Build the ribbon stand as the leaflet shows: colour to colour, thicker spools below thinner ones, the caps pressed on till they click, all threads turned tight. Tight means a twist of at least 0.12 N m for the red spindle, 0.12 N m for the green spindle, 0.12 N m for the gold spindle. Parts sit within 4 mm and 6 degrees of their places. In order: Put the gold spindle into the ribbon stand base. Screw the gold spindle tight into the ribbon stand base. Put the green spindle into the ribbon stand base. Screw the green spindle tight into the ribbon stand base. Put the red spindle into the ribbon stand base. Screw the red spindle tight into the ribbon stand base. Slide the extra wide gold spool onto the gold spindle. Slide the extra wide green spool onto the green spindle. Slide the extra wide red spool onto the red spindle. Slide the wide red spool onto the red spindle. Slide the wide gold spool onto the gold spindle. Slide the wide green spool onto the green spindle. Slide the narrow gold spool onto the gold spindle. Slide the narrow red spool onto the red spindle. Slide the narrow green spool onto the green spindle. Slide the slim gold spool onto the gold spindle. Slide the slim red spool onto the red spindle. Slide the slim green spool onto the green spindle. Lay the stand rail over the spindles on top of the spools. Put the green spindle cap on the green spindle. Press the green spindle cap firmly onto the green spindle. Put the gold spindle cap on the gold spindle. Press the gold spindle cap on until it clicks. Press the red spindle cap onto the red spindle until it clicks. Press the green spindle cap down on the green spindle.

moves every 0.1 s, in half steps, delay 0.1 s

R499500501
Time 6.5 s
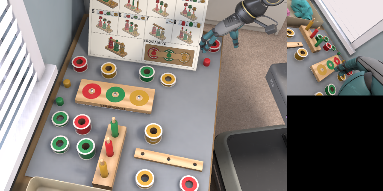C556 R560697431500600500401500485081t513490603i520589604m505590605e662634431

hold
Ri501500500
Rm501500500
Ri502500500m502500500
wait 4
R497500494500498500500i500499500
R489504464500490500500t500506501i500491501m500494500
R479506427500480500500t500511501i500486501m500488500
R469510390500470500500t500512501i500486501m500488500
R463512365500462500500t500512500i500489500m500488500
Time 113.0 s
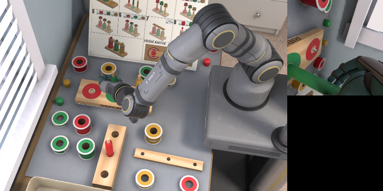C556 R480737429516552584402500519020t513523605i520555606m506555606e545651404

Rt500503499i500498499m500498499
Rt501514496i499494498m499494497
Rt502525491i498490496m499489495
R501500501500504500500t503531487i498486494m499486493
R497498503500516500500
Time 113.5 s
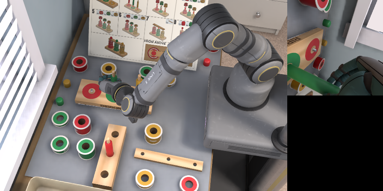C556 R480737429517552584402500519016t513525604i520553605m505553605e545651404

R496498504500528500500i498485494m499486493
R494498503500538500500
R496500504500542500500i497486495
R496498504500544500500
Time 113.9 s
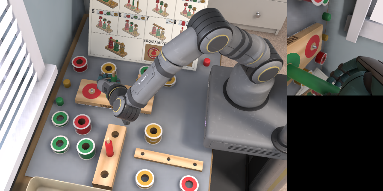C556 R480737429529552581406500534015t512525605i521552605m504552605e543653404

R496498504500544500500
R496498504500544500500
R497498506500544500500
R497498506500544500500
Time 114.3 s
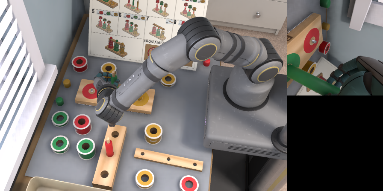C556 R479738429548552571417500556015t511524605i521551605m504552604e537660403

R497498506500542500500
R498498504500530500500t506531486i497488496m501487495
hold
hold
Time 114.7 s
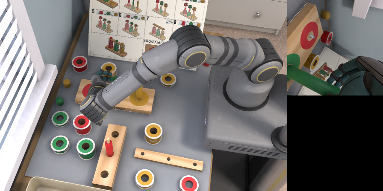C556 R479738429562552559431500573015t511524605i520552605m506552605e532668403

hold
hold
R500500500500502497500t503516495i499493498m499494498
Rt500499500i500499500m500499500
Ri500501500m500501500
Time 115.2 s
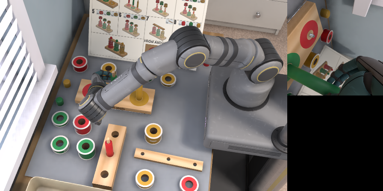C556 R479738430563551558432500573017t512523605i520552605m506552605e532668403

R501500499499498499500t500499500i500502500m500502500
R503500497500486500500t500499500i500502500m500502500
R503498497500470500500t500498500i500502500m500502500
R504498496500458500500t501494500i500507500m500507500
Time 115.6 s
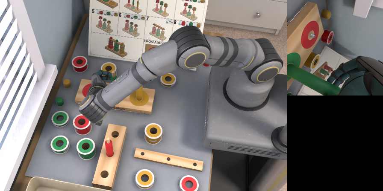C556 R479738429559551562427500569021t511522605i521555605m506555606e533666403

R506498497500456500500t501495499i499508499m499507499
R504500499499466499500t501497500i499505500m499505500
R503500500i500501500m499501500
hold
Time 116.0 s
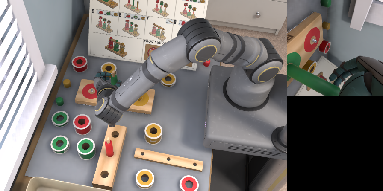C556 R480738429545551573415501552032t512517605i520562605m505561605e538660402

Rt500501500i500499500
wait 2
R500500503500500503500t500506500i500495500m500495500
hold
Rm500495500
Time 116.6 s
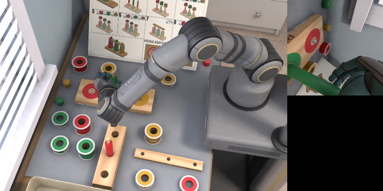C556 R480738429544552573414500552024t512521605i520558605m505558605e538659402

R500498500t500505500i500495500m500495500
Rt500500499i500495500m500495500
Ri500495500m500495500
R500498503t501507498i500498499m500497498
Rt502519494i499494497m500493496
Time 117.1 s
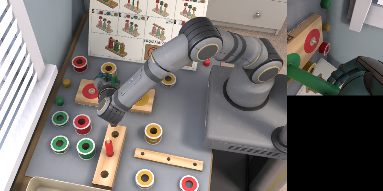C556 R479738429544552573414500552019t512522604i520553606m505554606e538659402

R501498501t503529490i498489496m499488494
R501498501500502500500t503529488i498487495m499487494
R497498503501516501500m499486493
R494498505501530501500
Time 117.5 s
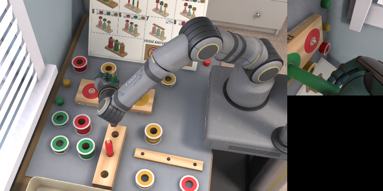C556 R480737429546552572415500553015t513526604i521553605m505554605e538660402

R494498505500542500500
R495498507500546500500
R495498507500548500500
R495498507500548500500
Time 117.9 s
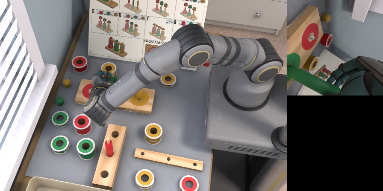C556 R479738429562552559431499572015t511525605i521552604m505553604e532668402

R497498506500534500500
Rt506530487i497490497m499488495
hold
hold
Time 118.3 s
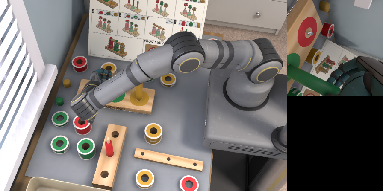C556 R479738430570552550442499581015t510525605i520552604m504552604e530673403

R500496500500502500500
hold
Rt504516495i499494498m500494498
R500498500499502499500t500499500i500499500m500499500
Ri500501500m500501500
Rt500499500i500502500m500502500
R503500500500494500500t500499500i500502500m500502500
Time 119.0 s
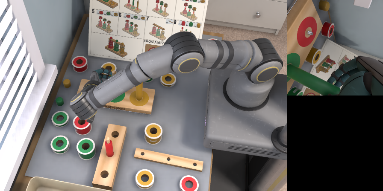C556 R479738429570552549443500582019t510522605i520554605m504554605e529673403

R501500499500480500500t500498500i500502500m500502500
R503498497500466500500t501493499i500508500m500507500e521456499
R504498496500452500500t502495499m501506500
R506498495500448500500t502497500i500505501m501504501
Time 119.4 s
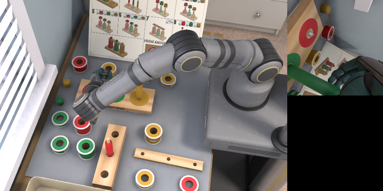C556 R479738429564552557434500575027t511519605i520559605m504558605e532668403

R507500496500448500500i500500501m501501500
R506500497499460499500
hold
Rt500501500
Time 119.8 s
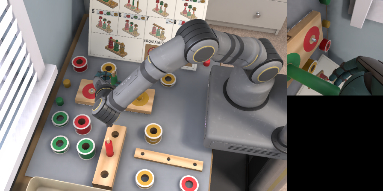C556 R480738429546551572416500554031t512517605i520561606m505561605e537660403

hold
hold
R500500500501498501500t500504500i500496500m500498501
Rt500506500i500494500m500496501
Ri500494500m500496500
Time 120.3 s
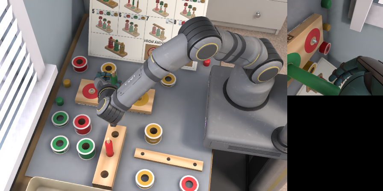C556 R480738429544551573414500552028t512519605i520559606m505560605e538659402

R500498500t500505500i500494500m500494500
Rt500505500i500494500m500494500
Rt500499500i500499500m500495500
R500498503t500502499i500497499m500499499
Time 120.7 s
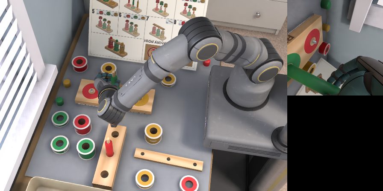C556 R479738429544551574414500551019t513523605i520554606m505554606e538659402

Rt501513496i499492497m500495497
Rt502524491i498487495m500490495
R501498501499502501500t503530487i497484494m499486494
R500498503499514501500
R496498504500530500500
R494498505500542500500
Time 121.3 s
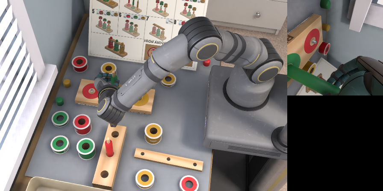C556 R479738429546552572416499555015t512526604i520553605m505553605e536661402

R495498507500548500500m500487494
R495496507500550500500
R498496507500546500500
R500498506500534500500
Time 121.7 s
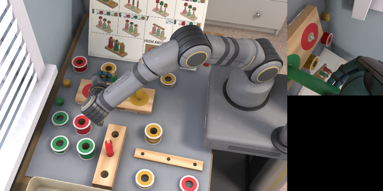C556 R479738429561552559431499572015t511524604i519551605m505552605e532668403

hold
hold
hold
Rt506529487i498488495
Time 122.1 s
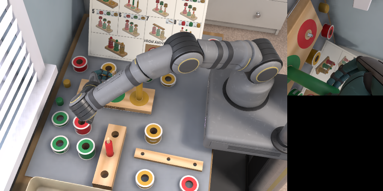C556 R478738429569552550442499581014t511525604i519550605m506553605e529673403

hold
Rt503515495i499494498m499493497
R507498505500502497500t499500500i500500501m500499500
Rt500499500i500501500m500501500
Rt500498500i500501500m500501500
R507500505500494497500t500498500i500501500m500502500
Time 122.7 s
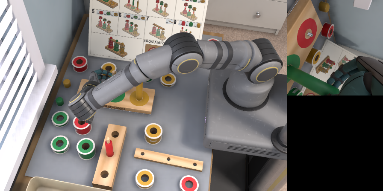C556 R479737429570551549443500582018t512523605i520553606m506555605e529674403

R506500500500480500500t499498500i500502500m500502500
R506500497500464500500t500494500i500507500m500507500
R506500495500452500500i500508499m500505500
R506500495500448500500t501497500
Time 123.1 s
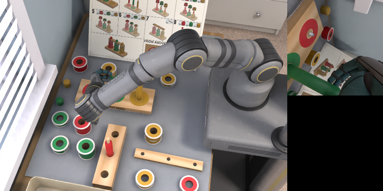C556 R479737429562551560430500572029t511518605i520559605m506560605e532668402

R504500496499450499500i500502500
R506500497499460499500
hold
hold
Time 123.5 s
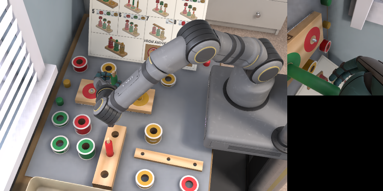C556 R480738429546551573415501553031t512518605i520561605m506561605e538660402

hold
hold
R500500503499500501500t501504500i500497500m500497500
R500500503498498504500t501506500i500495500m500495500
R500498503i500495500
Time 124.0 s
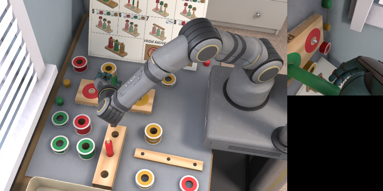C556 R480738429545551573415500552026t513520605i520558605m506558605e538659402

Rt500505500i500495500m500495500
Rt500504500i500495500m500495500
Rt500499500i500495500m500495500
R500498503t500505499i500497499m500498499
Rt501517495i499493498m499494497
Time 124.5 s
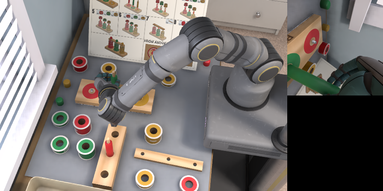C556 R479737429544552573414499551018t513523605i520553606m506554605e538659402

Rt503527489i498488495m499489494
R500498503500502500500t503529487i498486495m499487494
R496498504500516500500t503529487i498485494m499486494
R494498505500530500500
R493500507500542500500
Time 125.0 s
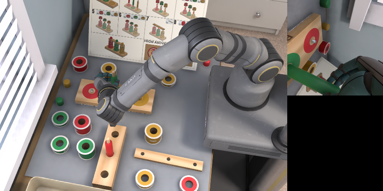C556 R479737429549552570418499557015t513525604i521552605m505553605e537661402

R495500507500548500500
R495498507500550500500
R495498507500548500500i497488496
R497498506500534500500
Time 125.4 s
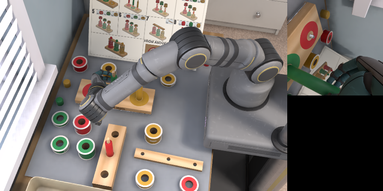C556 R479738429564552557434499575015t511524605i521551604m505552604e532668402

hold
hold
hold
Rt507530487m500489495
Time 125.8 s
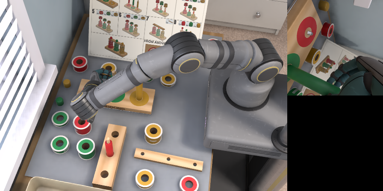C556 R479738430569552550442499582015t511524605i520551605m506551604e530673403

hold
Rt503516495i499494498m500494498
R499500499t499500500i500499500m499500500
Rt500499500i500501500m499501500
R499498499t500499500i500502500m499502500
Rt500499500i500502500m500502500
Rt500498500i500503500m500502500
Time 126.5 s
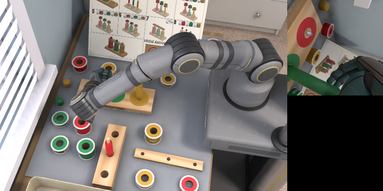C556 R479738430569552550442499582020t511521605i521553605m505554605e529673403

R501488501t501492499i500509500m500509500
R501472501t502489499i500514500m500514500
R501446501t502489499i499514500m500513500
R501420501497500503500t501493500i499509500e519454512
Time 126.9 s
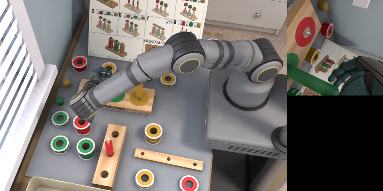C556 R479736429570552550442499582033t511515605i521561605m505561605e530672403

R502406485491494511500
R503400456479486525500
R503414421470478538500
R505438390461474547500
